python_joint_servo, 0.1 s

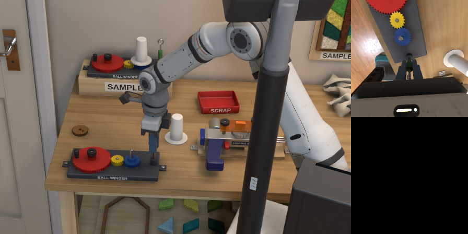R joints -71 35 100 0 45 -29, 233 517 82, -1 -1 -100, 98 18 -1, 14. Torso joints 488. Camera -975 -23 1111, 76 30 -57, 39 -92 4
arm.servo_j([-1.247, 0.615, 1.752, 0.004, 0.786, -0.511])
arm.gripper.move(0.014)
torso.move(0.488)

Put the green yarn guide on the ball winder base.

arm.servo_j([-1.248, 0.631, 1.758, 0.001, 0.763, -0.508])
arm.gripper.move(0.000)
